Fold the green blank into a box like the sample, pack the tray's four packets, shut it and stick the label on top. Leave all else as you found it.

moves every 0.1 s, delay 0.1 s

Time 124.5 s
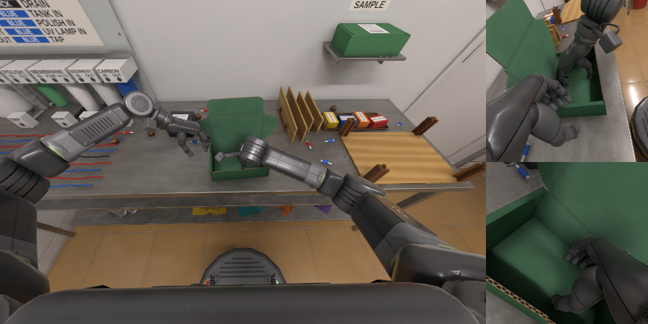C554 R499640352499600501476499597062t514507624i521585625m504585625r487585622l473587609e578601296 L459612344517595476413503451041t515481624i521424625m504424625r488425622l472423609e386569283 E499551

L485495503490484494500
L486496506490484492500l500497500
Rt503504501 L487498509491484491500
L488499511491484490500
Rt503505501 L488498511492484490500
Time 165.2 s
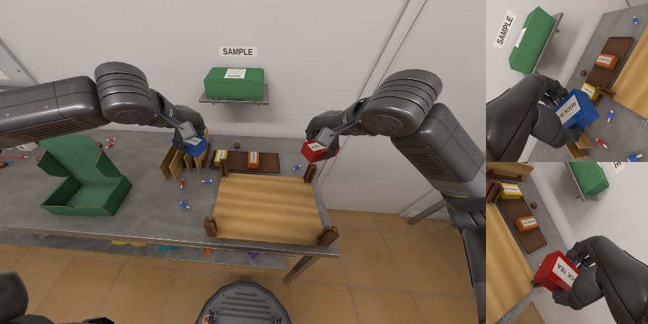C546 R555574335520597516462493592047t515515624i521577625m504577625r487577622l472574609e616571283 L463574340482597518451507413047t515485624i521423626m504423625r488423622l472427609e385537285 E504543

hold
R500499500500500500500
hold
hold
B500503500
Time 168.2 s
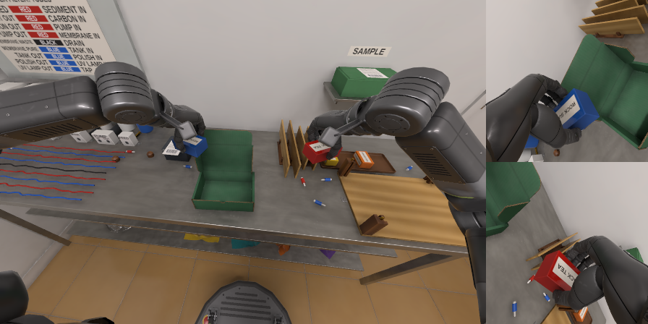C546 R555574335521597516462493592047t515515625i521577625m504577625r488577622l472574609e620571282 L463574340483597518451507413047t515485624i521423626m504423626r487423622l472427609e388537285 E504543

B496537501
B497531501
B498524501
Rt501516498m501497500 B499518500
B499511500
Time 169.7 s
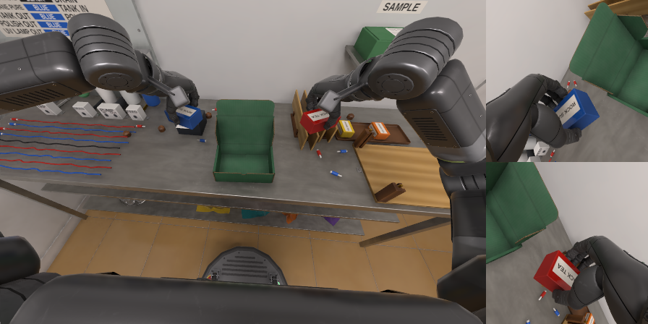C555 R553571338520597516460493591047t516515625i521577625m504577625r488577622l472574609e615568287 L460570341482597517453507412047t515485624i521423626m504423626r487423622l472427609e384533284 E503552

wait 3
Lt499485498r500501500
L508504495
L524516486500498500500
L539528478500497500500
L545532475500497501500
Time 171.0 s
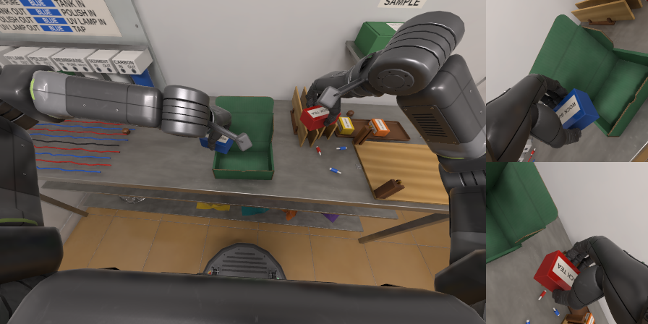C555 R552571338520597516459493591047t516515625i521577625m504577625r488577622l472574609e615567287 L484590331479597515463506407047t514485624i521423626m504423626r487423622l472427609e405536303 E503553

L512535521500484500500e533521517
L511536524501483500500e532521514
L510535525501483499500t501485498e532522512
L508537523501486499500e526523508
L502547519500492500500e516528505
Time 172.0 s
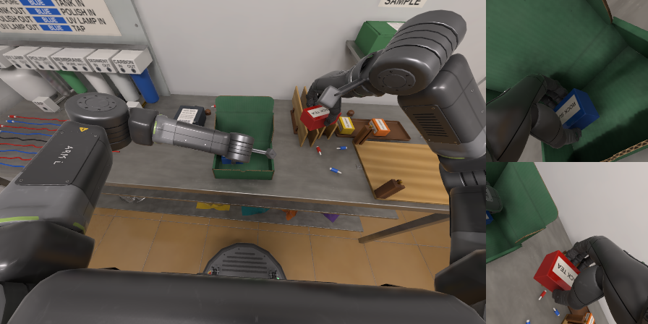C555 R552570338520597516459493591047t516515625i521577625m504577625r488577622l472574609e615567287 L491631348475597507497506400047t515485624i521423626m504423626r487423622l472427609e427559313 E503553

L499509500t500499500i500501500m500501500r500501500
L499506499t500501500i500499500m500499500r500499500l500499500
Lt500501500i500498500m500498500r500498500l500498500
L499499498502500500500t500501500i500498500m500497500r500497500l500497500
L499495497506501499500t500502500i500498500m500497500r500497500l500497500
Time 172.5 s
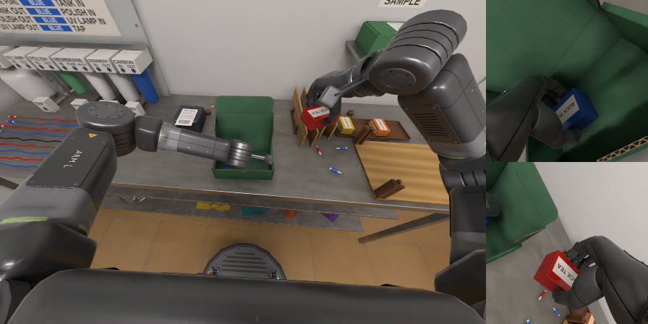C555 R552570338520597516459493591047t516515625i521577625m504577625r488577622l472574609e615567287 L491637348476597507496507400051t515487625i521421625m504421626r487422622l472426609e428563313 E503553

L500493496510502499500t500505500i500495500m500495500r500495500l500493500
L499492496511503500500t500503500l501492500
L499492497512503500500t500499500i500500499m500501500r501500500l500495500e500498500
L498492498516504499500i500502500m500502500r500502500
L498494499517504499500t500494500i500504500m500505500r500505500l500503500
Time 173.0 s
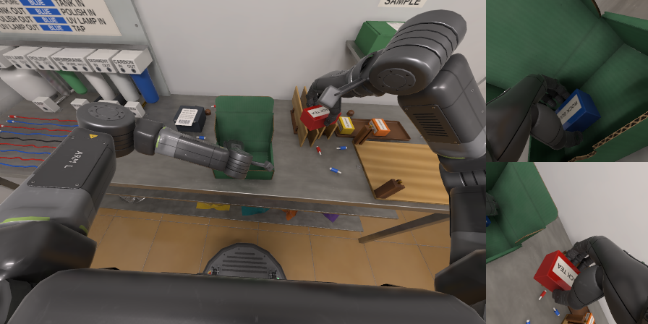C555 R552570338520597516459493591047t516515625i521577625m504577625r488577622l472574609e615567287 L491634348476594523493522403058t515490625i521417625m504417626r487417622l473416609e427563313 E503553

L498498502513503500500t500497500i500501501m500501500
L499499506510502500500t500493499i500503500m500501499r500505500l500504500
L499500507508502500500t501488498i500506499m500503499r500504500l500504500
Rt499515497i499491498r500497500 L500500507507502500500t501489499i500506499r500504500l500504500
L500499507506502500500t501489499i500507500m500505500r500504500l500504500e503500501
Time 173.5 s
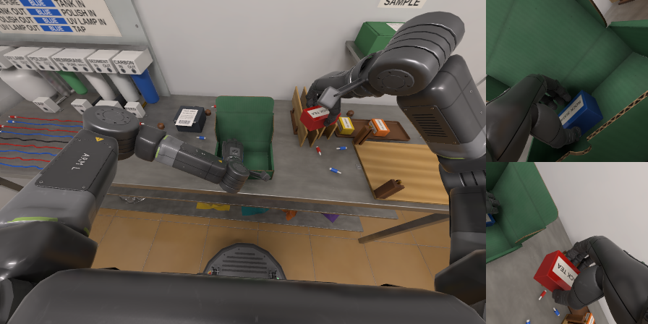C555 R552571338520597516459493591047t516515625i521577625m504577625r488577622l472574609e615568287 L491633350478587544488542410045t515482624i521422625m504421625r487423622l473421609e427565313 E503553

L500489504502501500500t500494500i500505500m500505500e500491502
L501468495493498500500t500492499i500506500m500506500r500504500l500505500e494476503
L499452486485498500500t499507501i500498500m500501500r500499500l500499500e487464501
L495446477483502501500l500498500e477460497
L487450472485508502500r500498500e469459492
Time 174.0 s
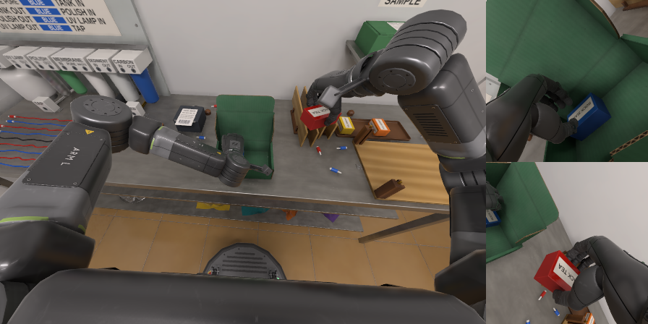C555 R552570338520597516459493591047t515515624i521577625m504577625r487577622l472574609e615567287 L491623350478589540488538408027t516471623i521430625m504428625r487428622l473427609e426558313 E503553

L481454468487513503500
R490504496 L477457466489517503500
R471512491500501500500e487500511 L475457467490518503500
R454522487e478498519 L475460474491518503500t500502500i500498500m500498500r500498500l500498500
R446525485500501500500e475493523 L475461485493518502500
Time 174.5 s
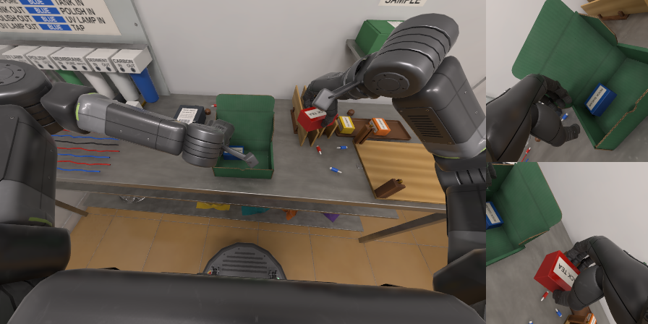C555 R548573337520597516460493591047t515515624i521577625m504577625r487577622l472574609e613568289 L483600334481595524467517407038t515480624i521427625m504427625r487426622l473424609e406539305 E503553

R447527485500502500500e472492525 L475465498494518502500t500505500i500495500m500495500r500495500l500495500
R450526486e468492525 L476466509496518501500
R456527490500503500500e465497523 L477468517497518501500t500505500i500496500m500496500r500496500l500496500
R463528497500506500500e468498520 L477468520498518501500t500504500i500496500m500496500r500496500l500496500
R473528506500509501500e472502514 L477468521499518502500t500504500i500496500m500496500r500496500l500496500
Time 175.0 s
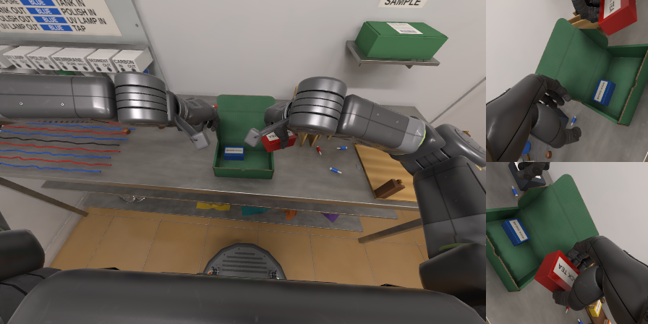C555 R524586330521597515463494593047t515515624i521577625m504577625r487577622l472574609e598565301 L472583334485597521439508421049t515485624i521421625m504421625r487421622l473419610e387531287 E503553

R482530513500512501500 L477468521499519502500t500505500i500495500m500495500r500495500l500495500
R489531518500514501500 L481474517499516501500
R492531521500515500500 L490486509
R493531523501515500500t501516498i500492499m499496499 L498495502
R493531522501515500500
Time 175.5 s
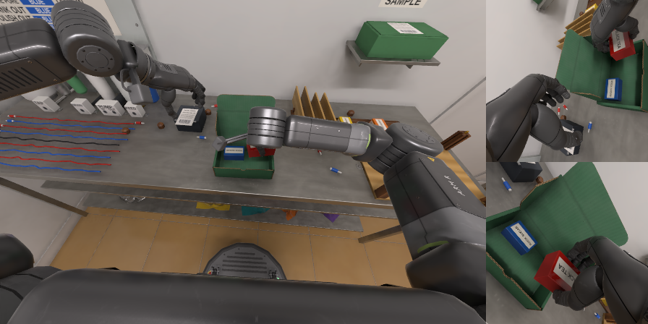C555 R514602337523597510483494598047t515515624i521577625m504577625r487577622l472574609e586570305 L462570343490597522421505439060t515491624i521415625m504415625r487415622l472412610e381531278 E503553

R495525518501513500500
R498513509
R500503502
hold
hold
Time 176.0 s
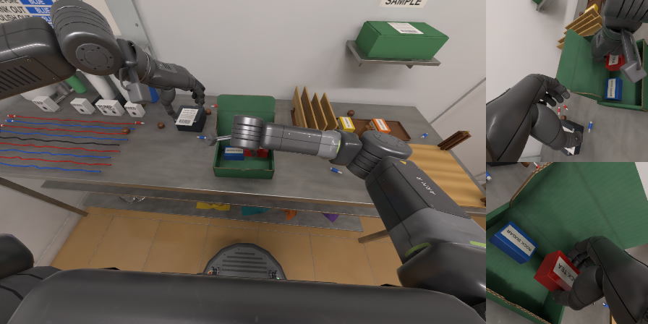C555 R512612344525597507500493600047t516515624i521577625m503577625r487577622l472574609e578575306 L462570343489597522421505439061t515491624i521415625m504415625r487415622l473412610e381531278 E503553

hold
hold
hold
R500498499
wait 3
R503519507500502501500e500505498
R505539514500503501500
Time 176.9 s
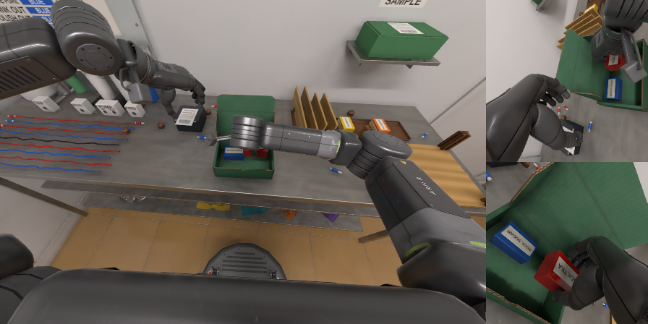C555 R511612344525597507500493600047t516515624i521577625m503577625r487577622l472574609e578575306 L462570343489597522421505439061t515491624i521415625m504415625r487415622l473412610e381531278 E503553

R505550513
R503544507500501500500
R501533502t499515497
R501521500t499512498i500494499m500498499
R501512499t500504500i500498500m500499500r500499500
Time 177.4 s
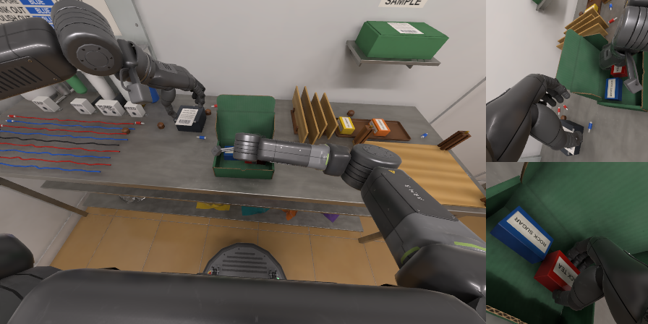C555 R512632349525597505503494600047t515515624i521577625m503577625r487577622l472574609e578584303 L462570343489597522421505439061t515491624i521415625m504415625r487415622l473412610e381531278 E503553

R501508499t501500500i500501500m500501500r500501500l500501500
Rt500499500i500501500m500501500r500502500l500502500
R500500499501500500500t500499500i500502500m500502500r500502500l500503500
R500497498504499500500t500498500i500502500m500503500r500503500l500503500e502497501
R500495496508498500500t500498500i500503500m500503500r500503500l500503500
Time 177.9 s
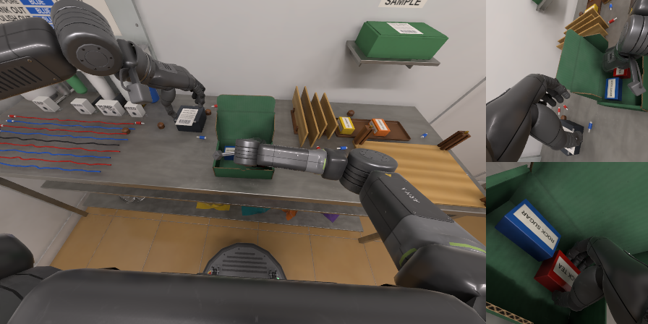C555 R513636349524597506503493600051t515513624i521579625m503579625r487578622l472576609e577586302 L462570343489597522421505439061t515491624i521415625m504415625r487415622l473412610e381531278 E503553

R501493496511497500500t500496500i500504500m500504500r500506500l500508500
R501493496512497499500t499500500i500501500m500501500r500502499l500505500
R502493497515496499500t500501500i500499500l500503500
R502494498517496499500t500504500i500497500m501497500r500497499l500497500
R502496500515496499500i500499500m501499500r500496500
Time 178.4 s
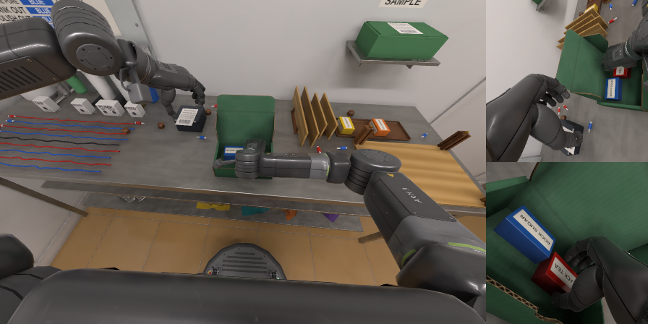C555 R512633348524594525498475597056t515511624i521582625m503582625r487583622l473583609e580585301 L462570343489597522421505439061t515491624i521415625m504415625r487415622l473412610e381531278 E503553

R502498504511497499500t500508500i500497500m500498500r500494500l500495500
R502499507508498500500t500512499i500495500m500497500
R502500508507499500500i500495500r500496500l500497500e500498501
R501500507507498500500t501512498i500493499m500495499r500496500l500496500
R500496506t500506499m500495499l500497500
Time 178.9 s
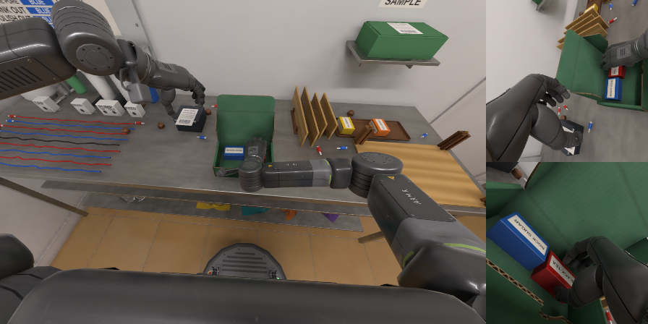C555 R513632351524587544493457590040t515522624i521576625m504578625r487576621l473578609e582586300 L462570343489597522421505439061t515491624i521415625m504415625r487415622l473412610e381531278 E503553

R500477499496501500500t500508498i500494499m500494499
R499456490487503501500t499493502i500501501m500498501r501500500l500501500
R502446480483500500500r500501500l500501500e507470510
R507448473484494499500
R514452468487489498500t500497500
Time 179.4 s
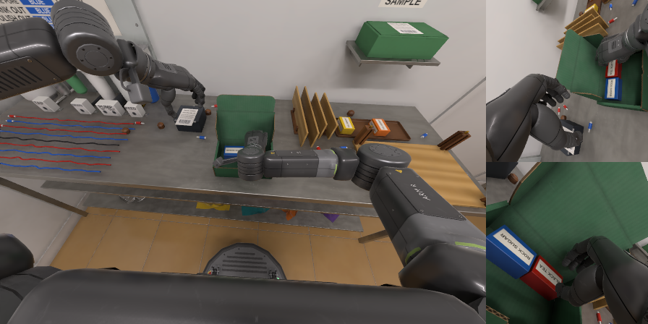C555 R513619349523591535493466594034t515524624i521572625m504573625r488573621l473576609e583580303 L462570343489597522421505439061t515491624i521415625m504415625r487415622l473412610e381531278 E503553

R519456464488484498500
R523459464490482499500
R525459468491482499500t500497500i500502500m500502500r500502500l500502500e540472485
R528461477492482498500e541471481
R531463488493482498500i500502500m500502500l500502500e543473475
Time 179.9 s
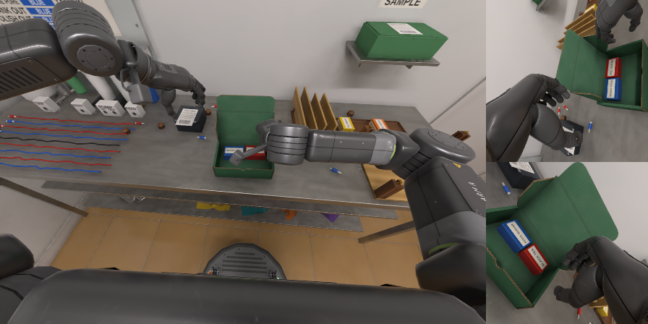C555 R521598333519596522468484594038t515520624i521573625m504573625r487574621l473576609e599567300 L462570343489597522421505440061t515491624i521415625m504415625r487415622l473412610e381531278 E503553

R537466500495482498500t500496500i500504500m500504500r500504500l500504500e546477467
R540467509497483499500t500498500i500502500m500502500r500502500l500502500
R543468514498483499500t500494500i500506500m500506500r500506500l500505500
R543468515498483499500t500498500i500502500m500502500r500502500l500502500
R543469515498483499500t500493500i500507500m500506500r500506500l500506500
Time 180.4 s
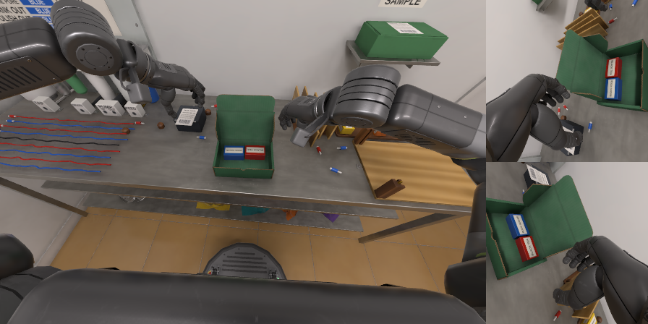C555 R539581333516597520441493581048t515515624i521578625m504578626r487579621l473581609e620555285 L462570343489597522421505439061t515491624i521415625m504415625r487415622l473412610e380531278 E503553

R539471513499484499500m500505500r500505500l500503500
R525481508500489500500l500503500
R510491503500495500500l500502500
R501498500
hold
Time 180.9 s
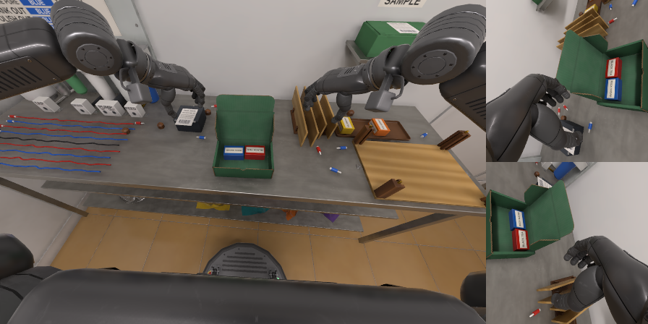C555 R554570339512597522425494566061t514509624i521585625m504585625r487585621l473587609e627552274 L462570343489597522421505439061t515491624i521415625m504415625r487415622l473412610e380531278 E503553

hold
hold
hold
R499500499
R499501499
hold
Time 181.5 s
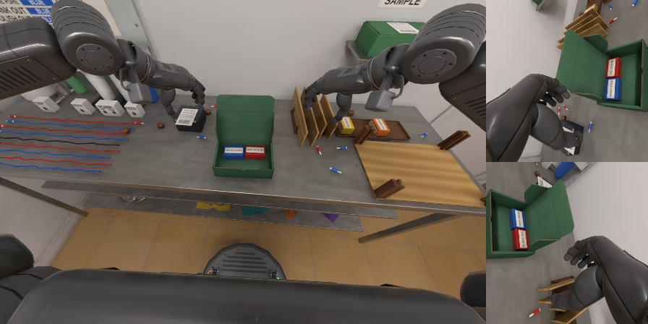C555 R553570339512597522425494566061t514509624i521585625m504585625r487586621l473588609e628552274 L462570343489597522421505439061t515491624i521415625m504415625r487415622l473412610e380531278 E503553

hold
hold
B500499500
B501494500
B502486499
B503478499
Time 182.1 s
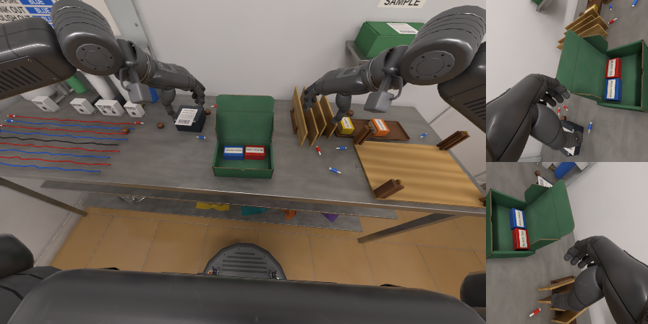C555 R554570339512597522425495566061t514509624i521585625m504585625r487586621l473588609e628552274 L462570343489597522421505439061t515491624i521415625m504415625r487415622l473412610e381531279 E503553

B505470498
B506463498
B507457498
B507452498
B508447497
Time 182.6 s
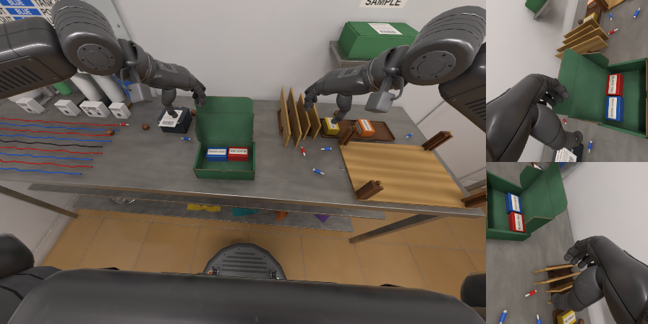C555 R554570339512597522425494566061t514509624i521585625m504585625r487586621l473588609e626552274 L462570343489597522421505440061t515491624i521415625m504415625r487415622l473412610e378531278 E503553

B508442497
B509438497
R502499499 B510434497
B510433496
B510431496
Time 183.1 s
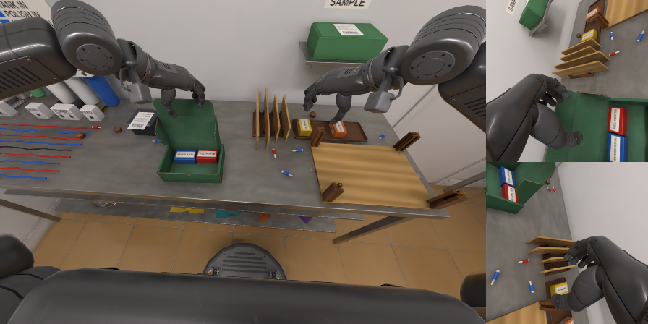C555 R554570339512597522425495566061t514509624i521585625m504585625r487586621l473588609e624552274 L462570343489597522421505439061t515491624i521415625m504415625r487415622l473412610e377531278 E503553

R500499499 B510431497
B511430497
B511431496
B510434496
B509436497
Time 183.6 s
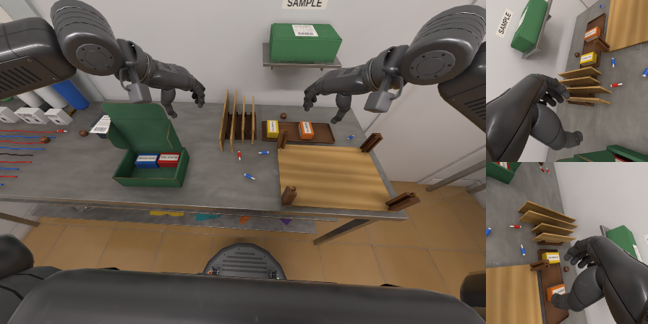C555 R553570339512597522425494566061t514509624i521585625m504585625r487586621l473588609e624552274 L462570343489597522421505439061t515491624i521415625m504415625r487415622l473412610e376531278 E503553

B509441497
B508445497
B507451497
B507456498
B506462498
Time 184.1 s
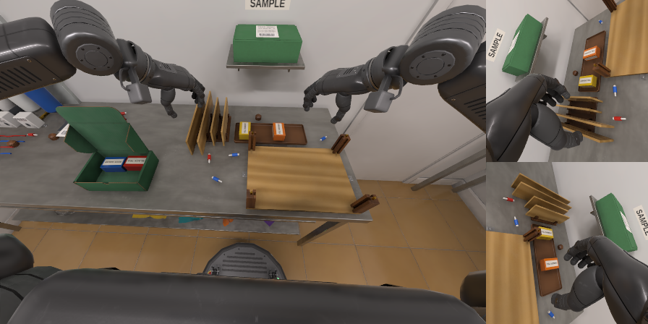C555 R553570339512597522425494566061t514509624i521585625m504585625r487586621l473588609e624552274 L461570343489597522421505439061t515491624i521415625m504415625r487415622l473412610e377531278 E503553

B505469499
B504476499
B503483499
B501491499
hold
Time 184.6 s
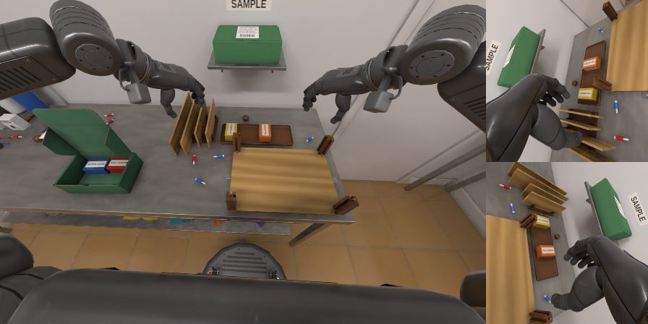C555 R553570339512597522425494566061t514509624i521585625m504585625r487586621l473588609e626552274 L461570343489597522421505439061t515491624i521415625m504415625r487415622l473412610e379531278 E503553

hold
hold
hold
hold
E499498
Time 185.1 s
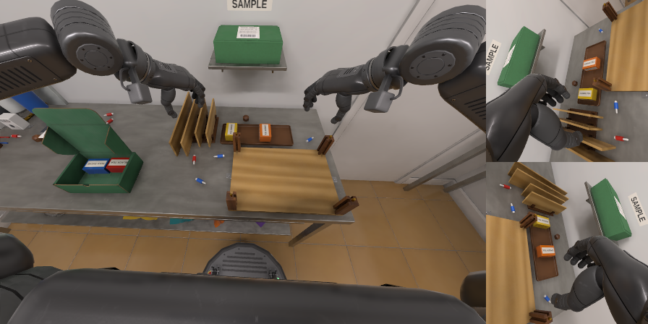C555 R554570339512597522425495566061t514509624i521585625m504585625r487586621l473588609e628552274 L462570343489597522421505439061t515491624i521415625m504415625r487415622l473412610e381531278 E503553

E497486
E493470
E491462
E493469
hold
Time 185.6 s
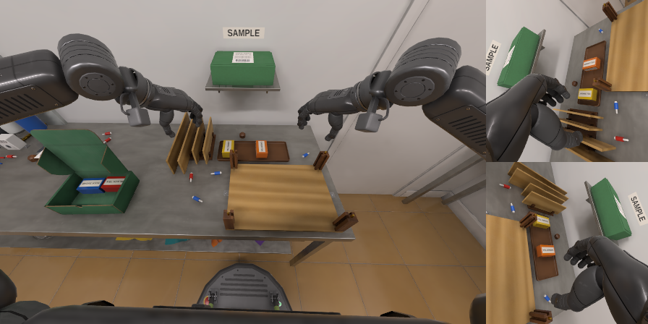C549 R551573339511597522424494564061t514509624i521585625m504585625r487586621l473588609e626554276 L459572340488597522422505437061t515491624i521415625m504415625r487415622l473412610e379533274 E501546

hold
hold
hold
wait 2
R490510511501492500500 L508511511501508500500
R481522524502484500500 L515523524502516500500
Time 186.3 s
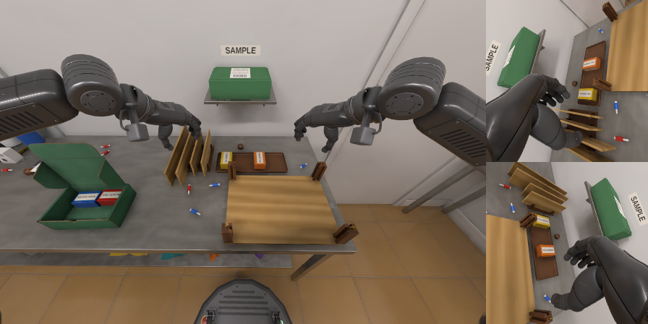C546 R550574339511597522423494564061t514509624i521585625m504585625r487586621l473588609e626555277 L458573339488597522423505437061t515491624i521415625m504415625r487415622l473412610e379534272 E501544

R476530532502479500500 L519531532502521500500
R476529534502479500500 L519530533502521499500
R476529533502479500500 L520530532502521499500
R476528531502479501500 L519530530503521499500
R476527530503479501500 L519529530503521499500
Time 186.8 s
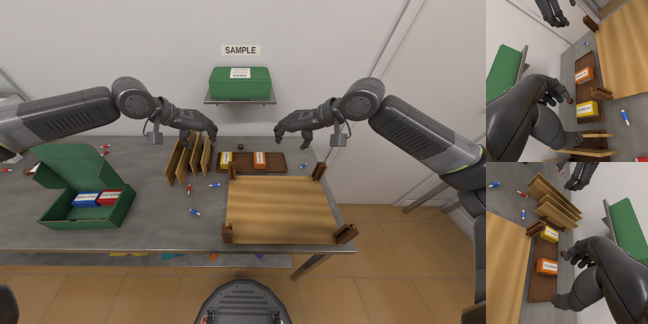C546 R538587353503596527407493536061t514509624i521585625m504585625r487586621l473588609e617563286 L467587354497596527407507464061t515491624i521415625m504415625r487415622l473412610e386542284 E501544

R476528530503480500500 L518529529503520500500
R478530530503481500500 L518532528503518500500e530525526
R481533527502484500500 L515534525502514500500e528524521
R486537523502488500500 L510538521502510500500e526525518
R489543519502493500500 L507541516501506500500e522528512
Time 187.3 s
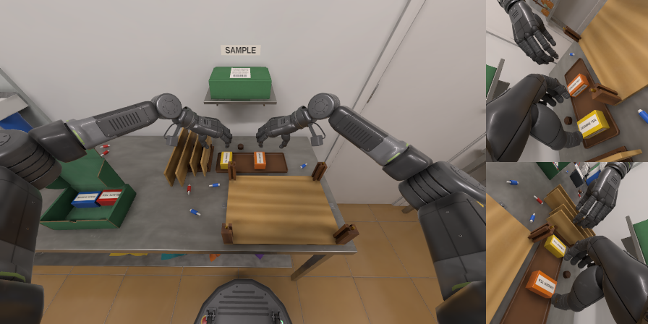C546 R526602368493595529400492503061t514509624i521585625m504585625r487586621l473588609e601571297 L476603368506595529400508496061t515491624i521415625m504415625r487415622l473412610e399554297 E501544

R493547516501497500500 L505544513e519528508
R496546512 L504542511e518525507
R499531507 L502528507501500500500e512516504
R500511503501500500500 L501511503
L500499499
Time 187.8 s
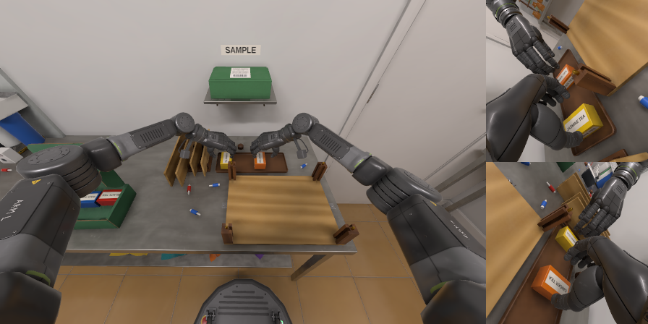C546 R523624376491595529400492496061t514509624i521585625m504585625r487586621l473588609e591580300 L478624375508595529400508501061t515491624i521415625m504415625r487415622l473412610e408566301 E501544

R500498498
hold
R500499499
hold
R500498499 L499498499
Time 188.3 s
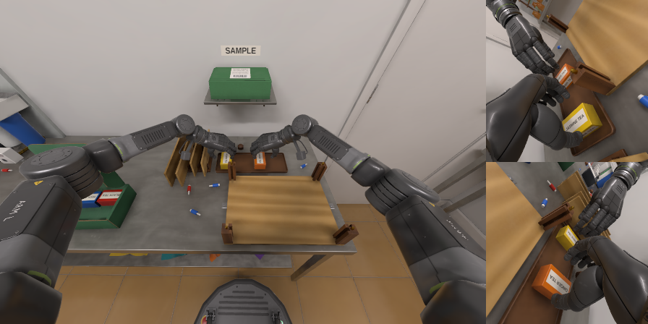C546 R523624376491595530400492496061t514509624i521585625m504585625r487586621l473588609e591581300 L478624376508595530400508501061t515491624i521415625m504415625r487415622l473412610e408566301 E501544

R500497499 L499498499
hold
hold
hold
R496509507499500499500 L504509506499500501500
